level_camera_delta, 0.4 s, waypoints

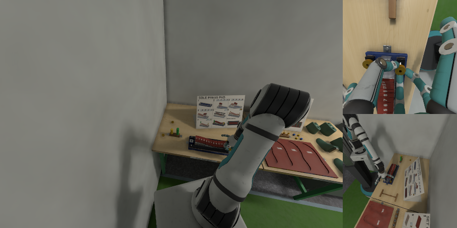R 434 773 430, 0 100 0, -87 0 -49, 19, tips 0 -16 146, 110 -35 131, 11 15 146, -10 14 146, -111 -36 130. Base. Camera 1634, 0 69 72, 100 0 0

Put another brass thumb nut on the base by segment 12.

R500504500500500500485t500515491i502499498m492489492r508489492l499500499 B500500500
